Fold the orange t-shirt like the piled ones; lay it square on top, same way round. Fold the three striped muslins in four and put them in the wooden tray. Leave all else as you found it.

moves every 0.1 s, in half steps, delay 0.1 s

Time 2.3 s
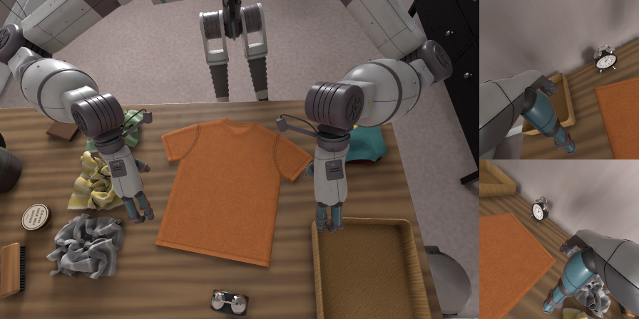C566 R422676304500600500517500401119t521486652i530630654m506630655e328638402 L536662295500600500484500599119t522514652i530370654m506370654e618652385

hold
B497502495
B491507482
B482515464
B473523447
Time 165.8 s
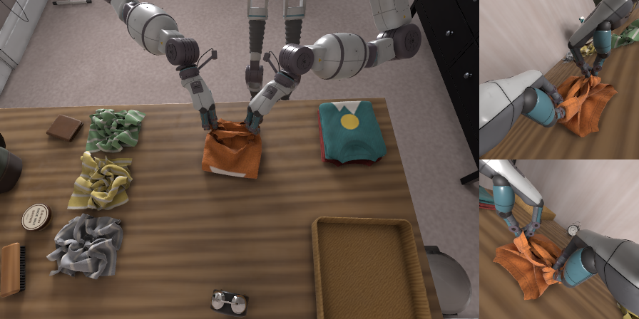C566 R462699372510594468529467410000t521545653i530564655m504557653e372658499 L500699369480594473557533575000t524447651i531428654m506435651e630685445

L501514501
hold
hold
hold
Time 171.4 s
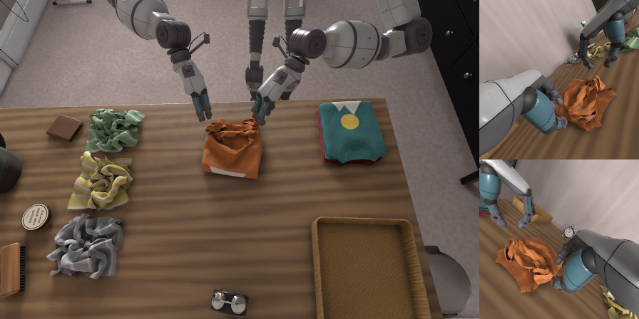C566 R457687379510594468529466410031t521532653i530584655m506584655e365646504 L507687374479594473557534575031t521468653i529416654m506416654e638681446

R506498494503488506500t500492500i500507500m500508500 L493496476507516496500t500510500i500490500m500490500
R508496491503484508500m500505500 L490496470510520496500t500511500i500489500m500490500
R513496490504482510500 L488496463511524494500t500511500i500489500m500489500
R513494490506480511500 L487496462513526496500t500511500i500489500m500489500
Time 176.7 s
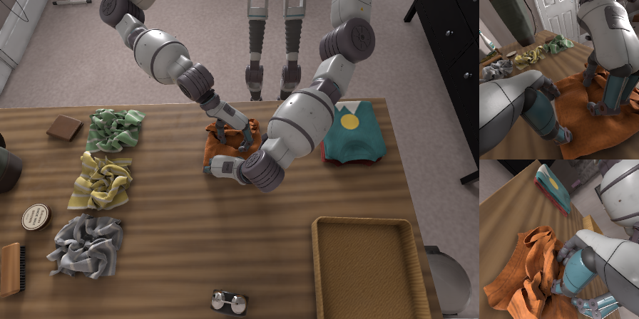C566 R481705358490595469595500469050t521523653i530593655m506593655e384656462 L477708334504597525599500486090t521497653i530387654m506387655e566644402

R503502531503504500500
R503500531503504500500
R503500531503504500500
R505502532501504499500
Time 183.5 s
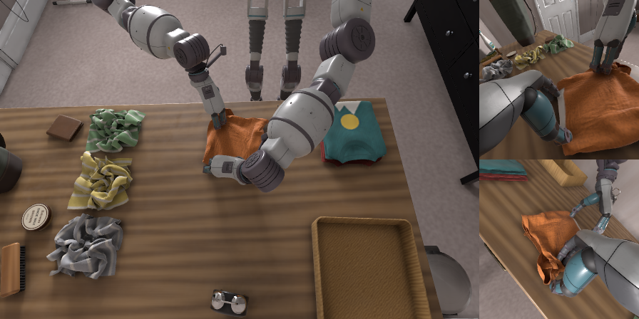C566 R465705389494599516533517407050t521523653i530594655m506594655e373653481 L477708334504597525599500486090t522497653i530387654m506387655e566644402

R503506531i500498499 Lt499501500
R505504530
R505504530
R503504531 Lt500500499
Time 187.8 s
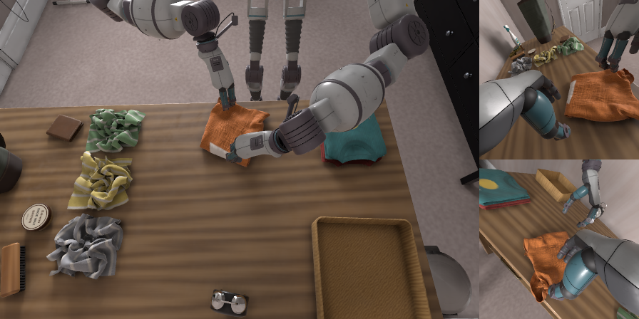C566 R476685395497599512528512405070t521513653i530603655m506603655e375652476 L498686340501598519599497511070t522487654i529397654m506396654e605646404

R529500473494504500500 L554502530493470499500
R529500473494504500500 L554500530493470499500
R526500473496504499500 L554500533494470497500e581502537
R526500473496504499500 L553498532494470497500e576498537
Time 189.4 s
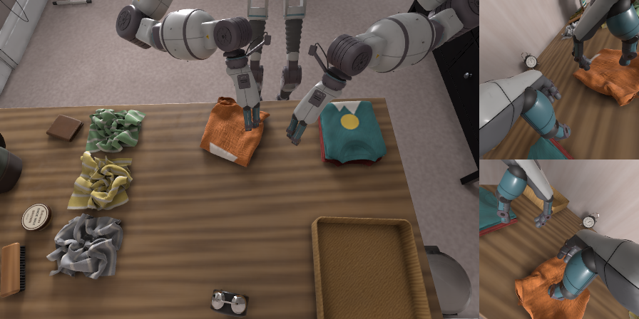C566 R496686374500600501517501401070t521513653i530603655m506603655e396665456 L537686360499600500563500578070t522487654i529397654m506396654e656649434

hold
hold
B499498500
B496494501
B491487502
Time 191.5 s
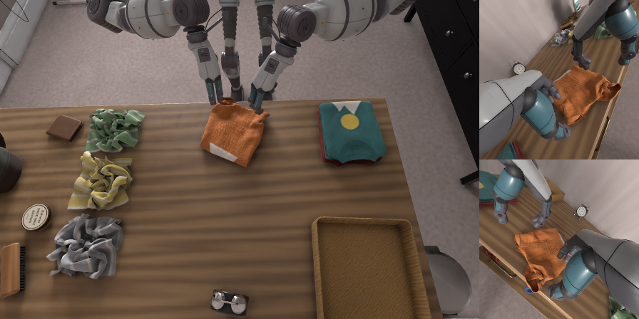C566 R466686401500600500520500402070t521513653i530603655m506603655e363665479 L508686390500600500559500581070t522487654i529397654m506396654e624649466

hold
hold
hold
hold
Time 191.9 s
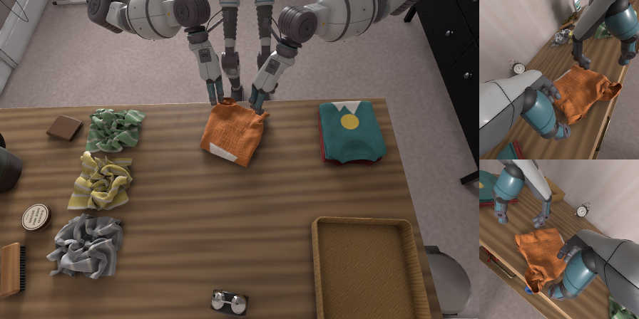C566 R466686401500600500520500402070t521513653i530603655m506603655e363665479 L508686389500600500559500581070t522487654i529397654m506396654e624649466

R501508499 L500508500
R500516500500502500500 L496516501
R500526503500504500500 L493526504
R500534503500506500500 L493532504
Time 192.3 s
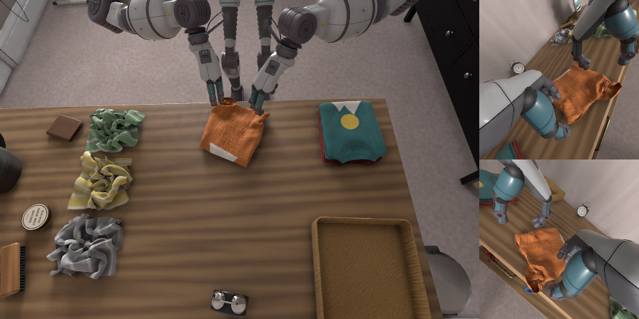C566 R466687400500600500519500402070t521513653i530603655m506603655e363666479 L508687390500600500559500581070t522487654i529397654m506396654e624650466

R501540501500506500500 L493540504
R501544499500506500500 L493546504
R501546499500506500500 L493546504
R500546500 L494546503
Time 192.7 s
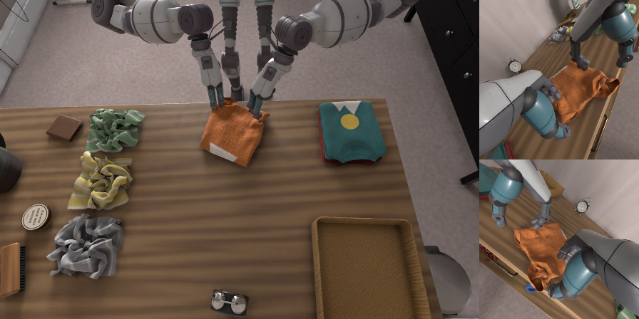C566 R467694401500600500516500401070t521513653i530603655m506603655e364669482 L506695390500600500559500581070t522487654i529397654m506396654e622654468

R501542501 L497544503
R500540503499502499500e499508513 L499540501
R500530500 L499530501
R500522500 L499522501
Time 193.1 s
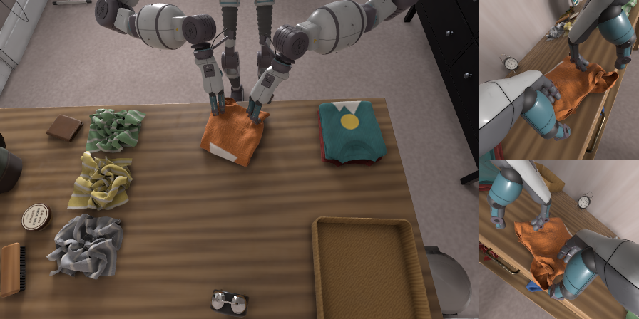C566 R467703401500600500513500401070t521513653i530603655m506603655e365673485 L506703391499600500558500581070t522487654i529397654m506396654e621658470

R500510500 L500512500
hold
hold
hold
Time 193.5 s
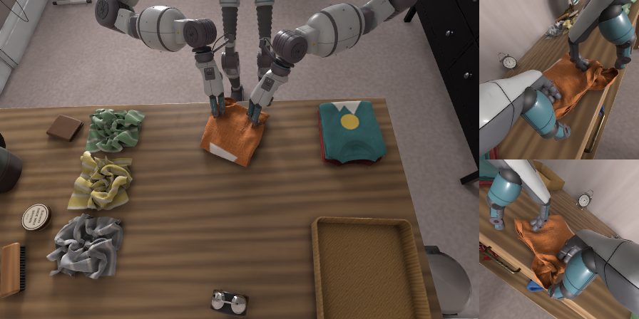C566 R467706401501600500513500401070t521513653i530603655m506603655e365673486 L506706391499600500558500581070t522487654i529397654m506396654e621659470

hold
R500502500
L500502500
R500504500 L500504500
R500504500
R500504500 L500504500m500501501
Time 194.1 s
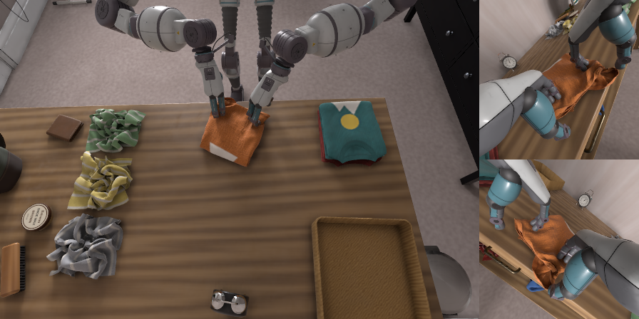C566 R467706401501600500513500401070t521513653i530603655m506603655e365673486 L506707391499600500558500581070t522487654i529397654m506396654e621659471

R500504500 L500504500
R500504500
R500504500
L500502500
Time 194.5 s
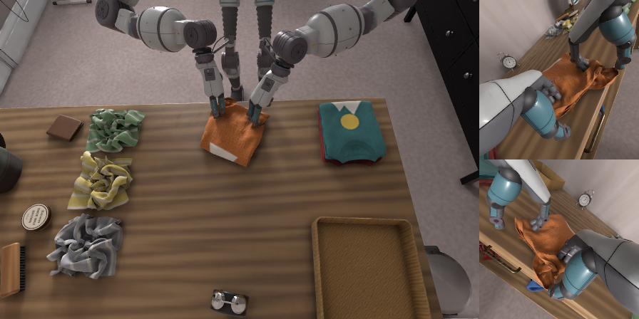C566 R467707401500600500513500401070t521513653i530603655m506603655e365674486 L506707391499600500558501581070t522487654i529397654m506397655e621659471

R500502500
hold
Lm500499499
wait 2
R501502501 L499502504501498499500
R501502504501498501500 L500502508501496499500i501500500
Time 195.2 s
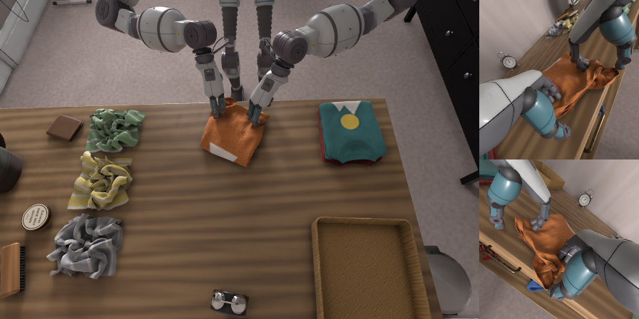C566 R467708401501600500513500401070t521513653i530603655m506603655e365674487 L506707391499600500558500581070t522487654i529397654m506397654e621659471

R500504508501496501500m500501500 L500504514500494500500i501500501
R500502511500494500500 L502502518500492500500m500500501
R502502516500492500500 L500504525500492500500
R502502516500492500500i500500499 L502502527500490500500
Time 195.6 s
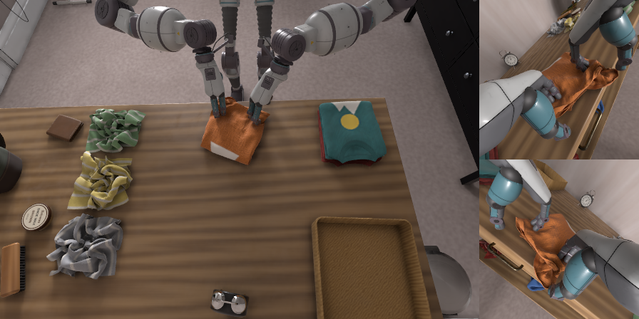C566 R467708403500600500516500401071t521513653i530604655m506604654e364673487 L506708394500600500555500584071t522487654i530396655m506395655e621661472

R502504516500492500500 L500504528501490499500m500502500
R502504516500494500500 L502504527501490499500
R500502517501492501500m500499500 L502502527501490499500i499501500
R500502517501492501500i500499501 L503504528501490499500i499501499
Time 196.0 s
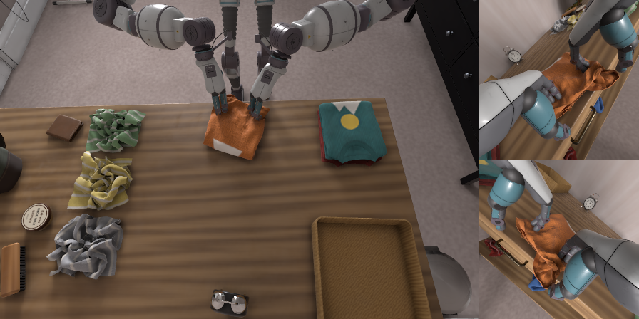C566 R467708405500600499520499402071t521513653i530604654m506604654e362673489 L506708399500600500550501587071t522487654i530396655m506396655e622662475

R502502516501492499500 L502504527501490499500
R503504517501494499500 L502504527501490499500i500500499
R500504517501494501500i501498500 L502502527501490499500
R500504517501492501500 L502504527501490499500
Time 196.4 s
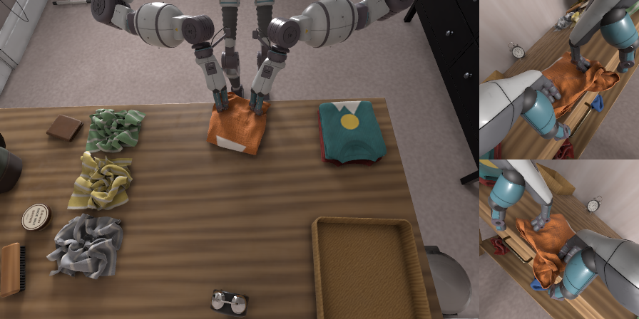C566 R467708409500600500526500403071t521513653i530604655m506604654e360672491 L506708405500600500543500590070t522487654i530397654m506396655e623664477

R502502516503492500500 L502504527501490499500
R502504516501492499500 L502504527501490499500
R502504516501492501500i500499500 L500502528503490500500m501502500
R500504517501492501500 L502504527503490500500i500500501
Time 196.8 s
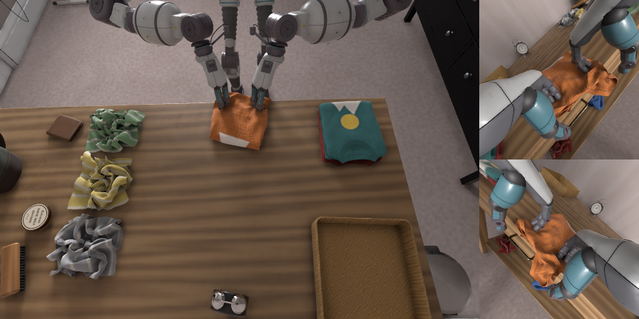C566 R468708412500600499531499405070t521513653i530603655m506603654e359671492 L507708410500600499536501593071t522487654i530397654m506396655e623666480

R502502516503494500500m500499500 L502504527501490499500
R502504513503494500500 L502504524501490499500
R502502510503494500500 L500504520501492499500m500502499
R500502508 L502502513i500501500
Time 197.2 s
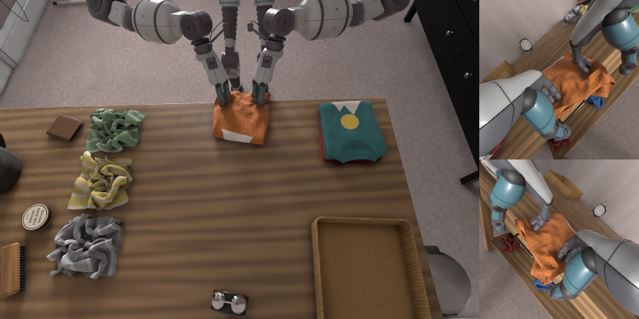C566 R468708415500600500535500406070t521513653i530603655m506603654e357671493 L507708415500600500530500596071t522487654i530396655m506397655e623669482

Lm499501500
Ri500498500
L500504500
hold
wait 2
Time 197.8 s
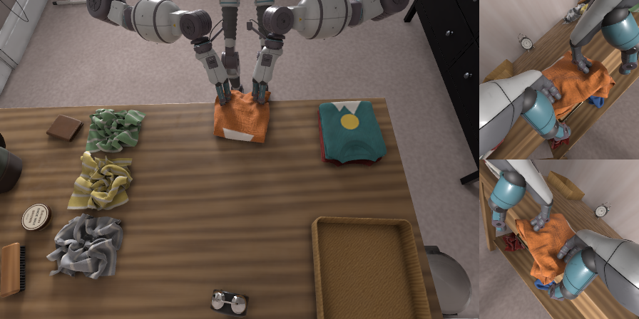C566 R468708416500600500536500407070t521513653i530603655m506603654e356670494 L507708416500600500529500596070t522487654i530397654m506397655e622669483

Li501501499m500500501
hold
Ri499499500
hold
L501502499501498501500i500500501m500500499
hold
R500504500500500500500m500500501 Lm500499500
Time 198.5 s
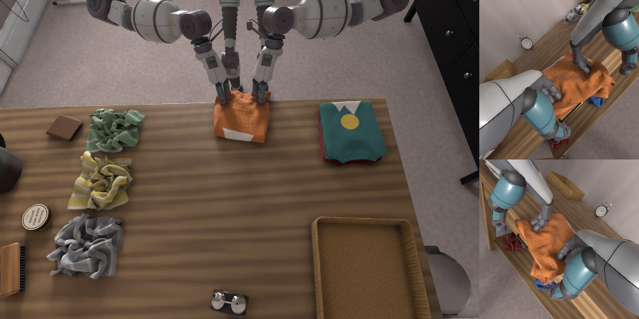C566 R468708416500600500536500407070t521513653i529603654m506603654e356670494 L507708416500600500528500596070t522487654i530397654m506397654e622669483

Ri500499500 L500504500501500499500
L501504501i499500500
R500504503i501499501m501500500 L501502504
R500504506501502501500 L503502506
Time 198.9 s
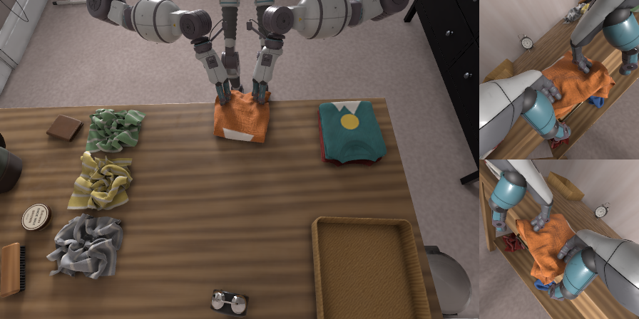C566 R468708416500600499536499407070t521513653i529603654m506603655e356670494 L507708416500600500528500596070t522488654i530397655m506396654e622670483

R500504511 L502504510
R502504513501504501500m500500499 L503504511
R500504514 L502504513m501501500
R502506513503502500500i500498499 L503504511
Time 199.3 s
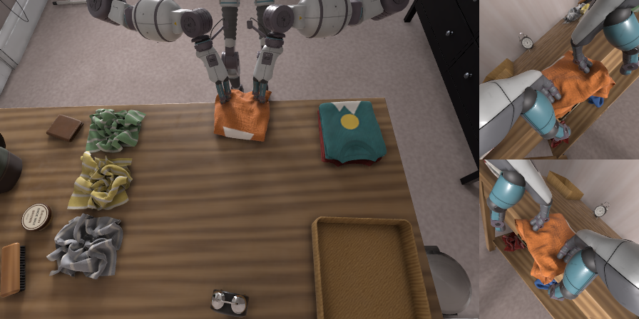C566 R468708418500600499535499406071t521513653i530604655m506604654e356671495 L507708418500600500528500596071t522488654i530397655m506396654e623670484

R500506508503502500500 L500504508m500502500
R500504503m499499500 L500504506
R500502500
Ri500501500m499500501
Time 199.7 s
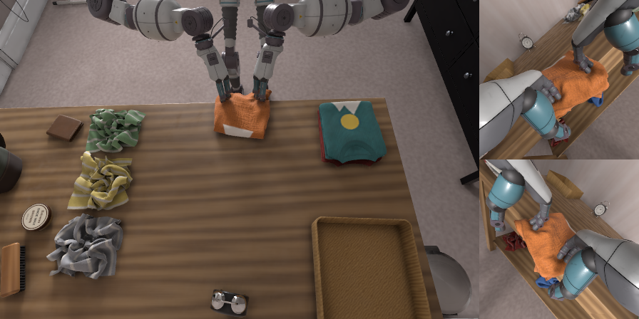C566 R468709420500600500534500406069t521513653i530602654m506603654e356671496 L508708420500600500528500596070t522488654i530397655m506396654e624670485

hold
Rm500501501
Li501500499
R499504499497502500500t500497500i500505500m500505500 L499504501500500503500
R500506500493502499500t500493500i500509500m500509500 L500506503494500503500
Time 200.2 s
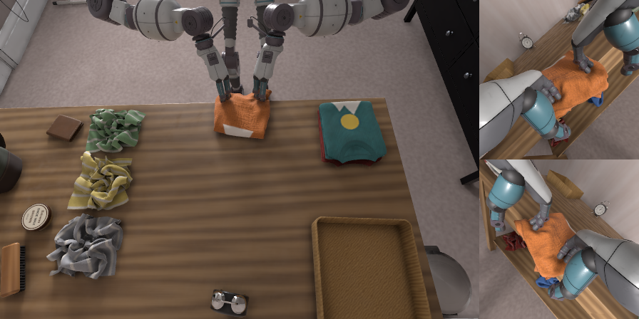C566 R468709420500600500534500406070t521513653i530602654m505603655e356671496 L508708420500600500528500596070t522488654i530397655m506396654e624670485

R500508503487502496500i500510500m500510500 L499508504487500504500
R500510506482504493500i500509500m500509500 L500510506483500506500m500501501
R499512507477506492500 L500512506479500507500i500499501
R499514510473506490500 L502514507473500507500
